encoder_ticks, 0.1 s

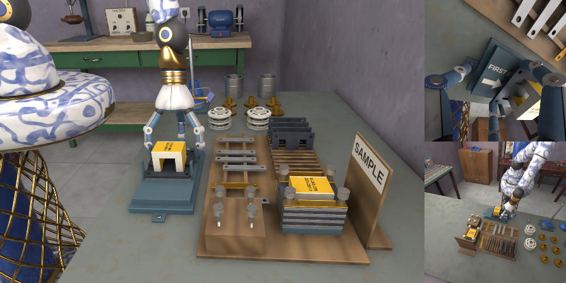R joints -38 44 -31 129 26 16 78, 397 -8 35, 0 -26 -97, 0 -97 26, 100, tips 0 -56 148, 54 25 147, -53 25 147. Torso joints 576. Base. Camera 541 -579 355, -9 88 -47, 100 8 -3
1621,2552,1692,3518,2340,2232,2939,100,0,-56,148,54,25,147,-53,25,147,576,0,0,2048

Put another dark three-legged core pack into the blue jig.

1620,2552,1691,3518,2340,2232,2940,102,0,-64,148,54,29,148,-54,29,148,576,0,0,2048
